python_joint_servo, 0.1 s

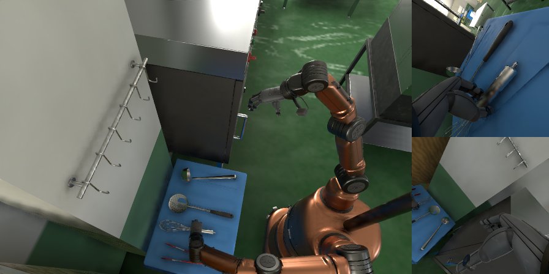R joints -10 23 31 32 -47 99 10, 474 -194 1428, 0 0 -100, 100 0 0, 81, tips 13 -10 103, 18 89 104, 3 90 105, -11 90 102. L joints 21 81 29 40 -7 53 -101, 654 146 804, 17 -4 -98, -15 99 -6, 18, tips 12 -22 105, 18 -51 106, 4 -55 105, -11 -52 103. Torso joints 114. Camera 551 364 2175, 12 -48 -87, -97 -23 0
right.servo_j([-0.182, 0.399, 0.534, 0.551, -0.829, 1.725, 0.168])
right.gripper.move(0.081)
right.move_thumb(0.013, -0.010, 0.103)
right.move_index(0.018, 0.089, 0.104)
right.move_middle(0.003, 0.090, 0.105)
right.move_ring(-0.011, 0.090, 0.102)
left.servo_j([0.364, 1.406, 0.499, 0.706, -0.124, 0.927, -1.757])
left.gripper.move(0.018)
left.move_thumb(0.012, -0.022, 0.105)
left.move_index(0.018, -0.051, 0.106)
left.move_middle(0.004, -0.055, 0.105)
left.move_ring(-0.011, -0.052, 0.103)
torso.move(0.114)

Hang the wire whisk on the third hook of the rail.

right.servo_j([-0.182, 0.399, 0.534, 0.551, -0.829, 1.726, 0.168])
left.servo_j([0.365, 1.409, 0.500, 0.703, -0.124, 0.928, -1.758])
left.gripper.move(0.010)
left.move_thumb(0.013, -0.025, 0.105)
left.move_index(0.018, -0.045, 0.106)
left.move_middle(0.004, -0.051, 0.106)
left.move_ring(-0.011, -0.049, 0.102)
